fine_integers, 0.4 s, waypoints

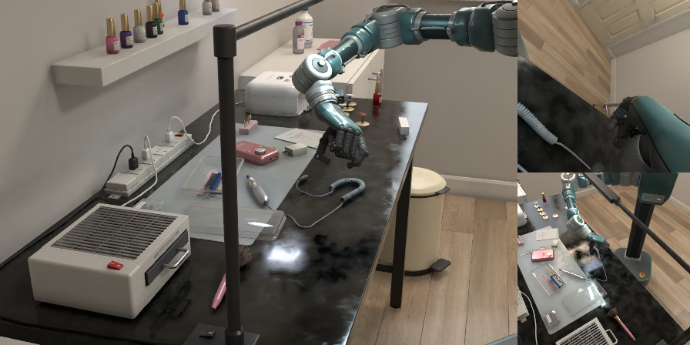R 476 -231 89, 35 25 -90, -42 90 8, 28, tips 16 16 108, 16 74 108, 6 44 74, -10 40 66, -21 39 60. Camera 1223 893 628, -41 -83 -38, -89 45 -1
47577,-23103,8914,-5620,26615,2433,2795,1605,1592,10795,1644,7412,10812,597,4362,7434,-997,3965,6617,-2094,3882,5991

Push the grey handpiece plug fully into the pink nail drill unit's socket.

47543,-29908,7107,-7147,29295,704,1802,1680,2272,10660,1731,6717,10788,596,4361,7424,-1003,3976,6593,-2099,3831,6088
